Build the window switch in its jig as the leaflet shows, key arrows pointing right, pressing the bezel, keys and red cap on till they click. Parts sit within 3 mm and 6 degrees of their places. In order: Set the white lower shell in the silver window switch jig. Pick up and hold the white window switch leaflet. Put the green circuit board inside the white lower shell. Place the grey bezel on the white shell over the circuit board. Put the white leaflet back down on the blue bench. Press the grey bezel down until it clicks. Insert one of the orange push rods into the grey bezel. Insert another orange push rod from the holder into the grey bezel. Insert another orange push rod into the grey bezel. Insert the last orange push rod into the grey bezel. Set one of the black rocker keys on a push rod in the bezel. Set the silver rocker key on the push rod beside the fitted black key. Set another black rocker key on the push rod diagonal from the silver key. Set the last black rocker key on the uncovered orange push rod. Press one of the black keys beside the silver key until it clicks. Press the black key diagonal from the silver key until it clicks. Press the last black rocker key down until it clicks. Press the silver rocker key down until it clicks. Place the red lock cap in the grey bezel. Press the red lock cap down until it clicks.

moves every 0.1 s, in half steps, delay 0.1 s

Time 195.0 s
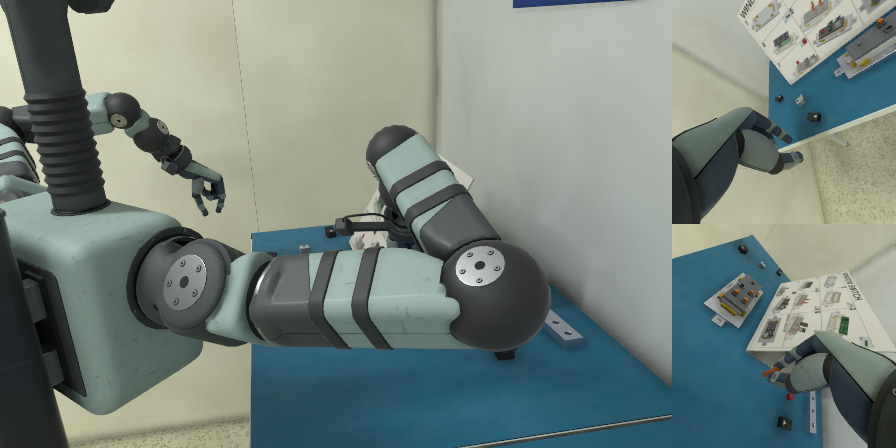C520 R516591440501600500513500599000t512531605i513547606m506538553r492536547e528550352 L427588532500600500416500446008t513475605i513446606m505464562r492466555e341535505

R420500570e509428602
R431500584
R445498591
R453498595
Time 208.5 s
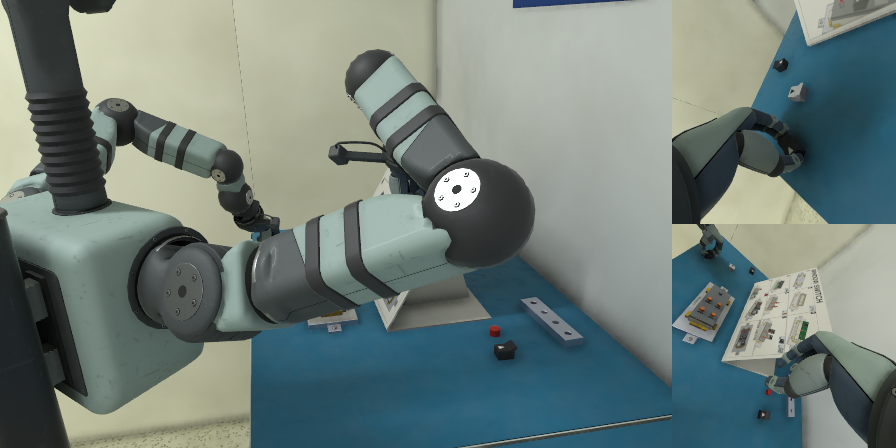C520 R522569442500600500529500596008t512525605i513554605m505536562r492534555e525536357 L455621541500600500467500406021t513478604i520444605m505444605r492466553e392536515

Lr500500498
hold
Lr500500498
L497490500
L497472500r500500498
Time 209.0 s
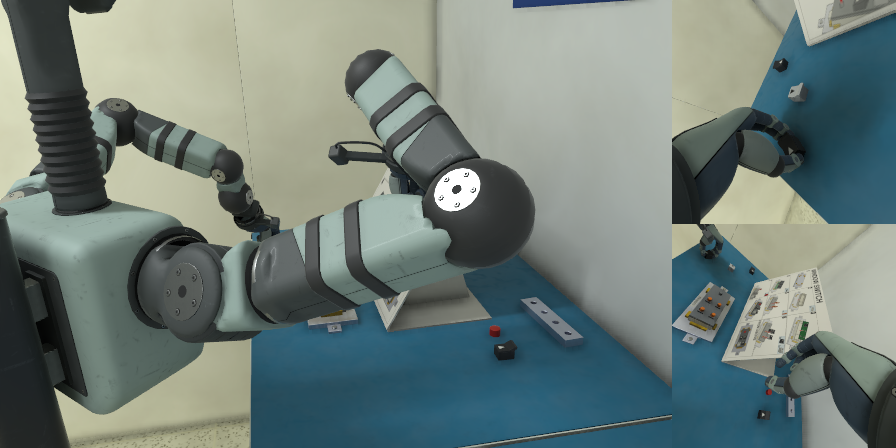C520 R522569442500600500529500596008t512525605i513554605m505536562r492534555e525536357 L455621541500600500467500406021t513478604i520444605m505444605r492466550e391535514

L501452494500502500500
R496498498 L506438482500506500500
L510444477501514502500r500499498
L511464479500526500500
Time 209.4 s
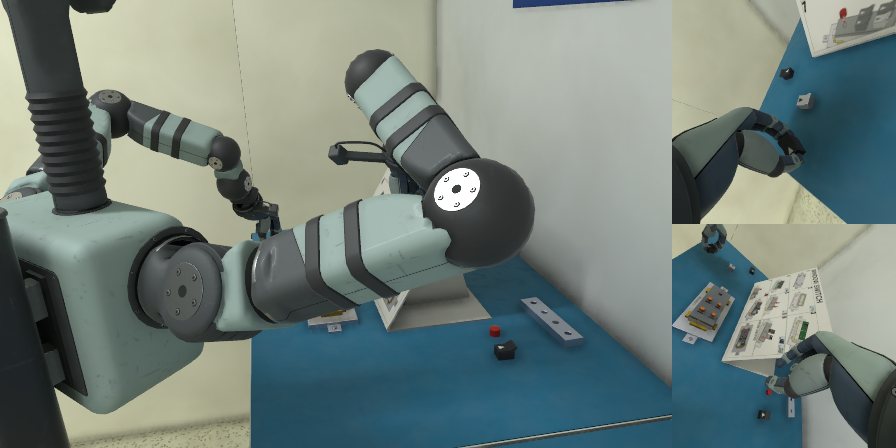C520 R522569442500600500529500596008t512525605i513554605m505536562r492534555e525536357 L456610539500600500463500407021t513478604i520444605m505444605r492466549e389529512

L511482479500534500500
L510488480500536500500
L512492476499536498500r500499500
L513494472499536498500e479512509
